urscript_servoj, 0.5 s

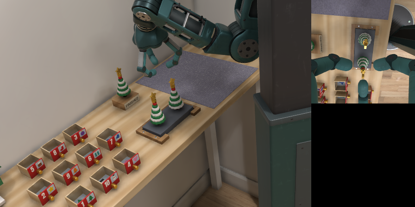R joints -87 9 122 -47 -112 -136, 181 307 1035, 8 -9 -99, -96 -27 -6, 40, tips 0 -29 137, 24 14 137, -24 14 137. Torso joints 813. Base. Camera -827 353 1592, 83 -1 -55, -13 -98 -17
servoj([-1.5233, 0.1579, 2.1276, -0.8166, -1.9546, -2.3747])
rq_move(186)
set_thumb([0.000, -0.029, 0.137])
set_index([0.024, 0.014, 0.137])
set_middle([-0.024, 0.014, 0.137])
set_torso([0.813])
set_base([0.000, 0.000, 0.0000])

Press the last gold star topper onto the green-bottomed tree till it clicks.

servoj([-1.0724, 0.0049, 2.3891, -0.5377, -1.8350, -2.6454])
rq_move(187)
set_index([0.025, 0.014, 0.137])
set_middle([-0.025, 0.014, 0.137])
set_base([0.000, 0.000, 0.0001])
